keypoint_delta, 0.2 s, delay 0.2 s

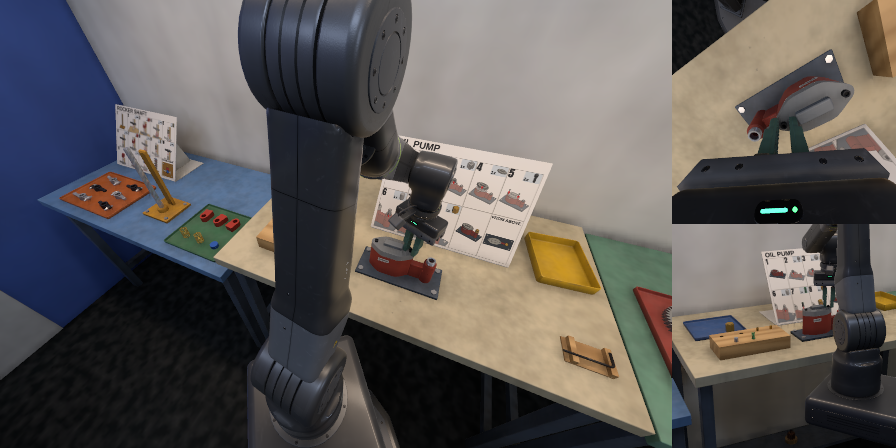R 192 505 432, 0 100 0, -67 0 75, 14. Camera 1477, 0 69 72, 100 0 0

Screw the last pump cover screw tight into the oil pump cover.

R500501500512500528489500472
